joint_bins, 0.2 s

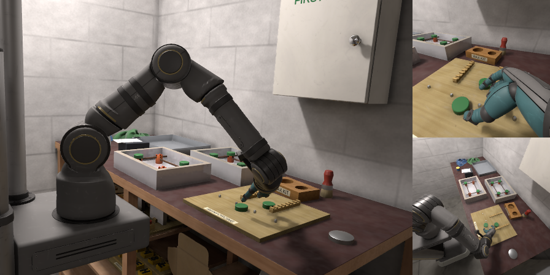R joints 24 38 -22 102 -102 -69 103, 472 -141 882, 0 67 -74, 100 0 -1, 33, tips 13 8 105, 13 71 106, 6 36 62. Torso joints 512. Camera -231 -779 1199, 63 76 -17, 78 -63 6

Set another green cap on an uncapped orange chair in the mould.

123 128 133 140 138 138 117 103 128 128 128 128 128 128 128 128 128 128
